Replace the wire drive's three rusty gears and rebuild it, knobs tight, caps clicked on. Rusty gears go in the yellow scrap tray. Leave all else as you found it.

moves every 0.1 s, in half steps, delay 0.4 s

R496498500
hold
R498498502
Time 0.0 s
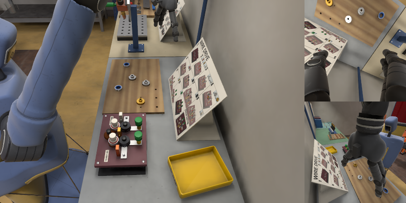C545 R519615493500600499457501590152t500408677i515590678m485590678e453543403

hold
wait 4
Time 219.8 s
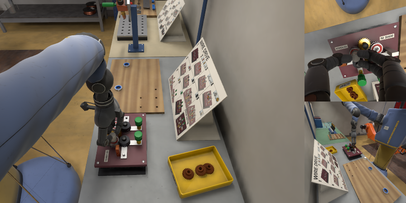C545 R462654362500600500535500594012t500481658i515513659m485518661e450534260

R498500502500550500500t500497500i500503500m500503500
Rt500496500i500505500m500504500
Rt500496500i500505500m500504500
Rt500498500i500506501
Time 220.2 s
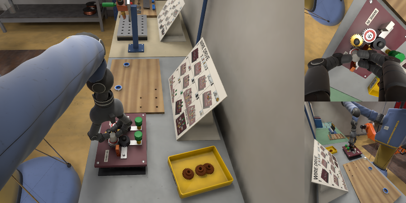C545 R462654362500600500587500549012t500481659i515513659m485518661e451535260

Rm500501499
R498496500500490500500
R498496500500456500500e496496496
R498498500500424500500i500501500
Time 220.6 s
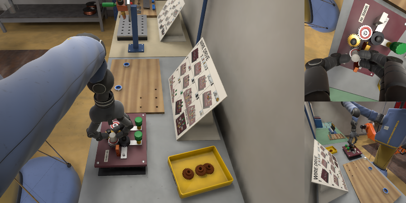C545 R462655362500600500593500536021t500476659i515518659m485522661e451536260

R498498500500410500500e498498500
R498496500500408500500
R498496502500408498500e498496498
R498498502500408500500
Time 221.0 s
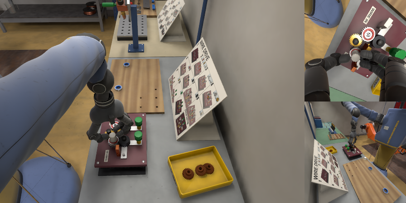C545 R462654362500600500583500556024t500476659i515521660m485523660e451536260

R500498502500408500500e498498498
R500498502500408500500
R498496502500408500500e498496496
R498498502500408500500
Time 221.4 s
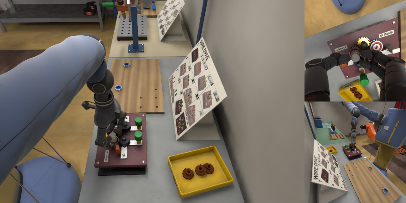C545 R462654362500600500526500597024t500476659i515522660m485523660e451534260

R498498502500408500500e498494496
R498496502502408500500
R498496502502408498500
R498498500500408498500e498496498
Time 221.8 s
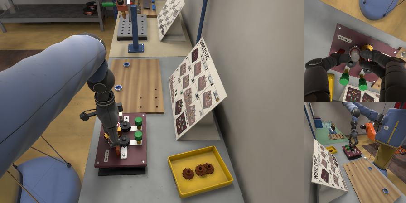C545 R462654362500600500457500590024t500476659i515522660m485523660e450533261

R498498502500408500500
R498496504500408500500e498496500
R498498502500408500500
R498496502500408500500e498496498
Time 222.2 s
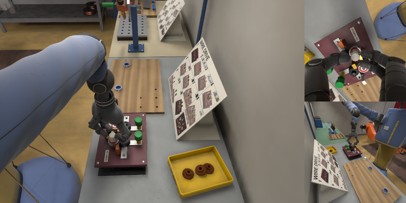C545 R463655362500600500408500540024t500476659i515522660m485523660e450532261

R498498502500408500500
R496498502500408498500e498498498
R496498502502408498500
R496496502500408500500e496494496
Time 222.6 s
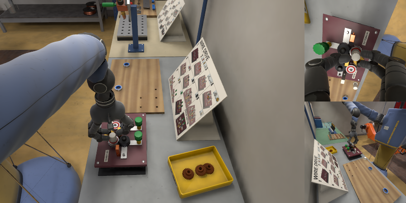C545 R463655362500600500404500471024t500476659i515522660m485523660e450530262

R496496500500408500500
R498496502500408500500e498496498
R496498502500408500500
R496498502500406500500e498496498
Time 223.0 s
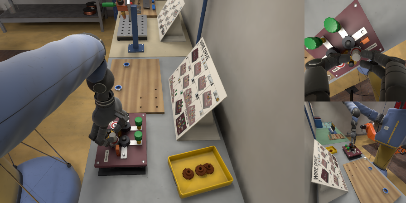C545 R463655362500600500447500415024t500476659i515522660m485523660e450529263

R496498502500408500500
R498496500500408500500e498498496
R498496500502408500500e494494497
R496496500502408500500t500505500i500495500m500495500
